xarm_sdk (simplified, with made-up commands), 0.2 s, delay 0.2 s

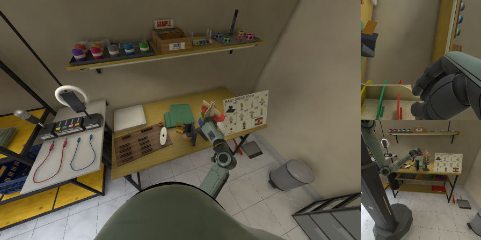R 549 -303 1095, 77 -56 -30, 64 67 38, 13, tips 19 41 149, 30 72 150, 8 73 150, -14 49 79. Base. Head -11 48. Camera 108 -15 1663, 66 -13 -74, -19 -98 0
arm.set_servo_cartesian([548.6, -302.9, 1095.2, 128.5, 60.7, 88.5])
arm.set_gripper_position(94)
arm.move_thumb(19.0, 40.5, 148.5)
arm.move_index(30.4, 72.2, 150.0)
arm.move_middle(8.3, 72.6, 150.2)
arm.move_ring(-13.9, 48.5, 79.2)
base.move(0.0, 0.0, 0.0)
head.move(-10.9, 47.9)

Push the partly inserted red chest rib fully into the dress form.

arm.set_servo_cartesian([578.8, -302.9, 1091.4, 143.9, 71.4, 94.0])
arm.set_gripper_position(91)
arm.move_thumb(19.1, 41.1, 148.4)
arm.move_middle(7.9, 72.2, 150.2)
arm.move_ring(-13.9, 49.0, 79.0)
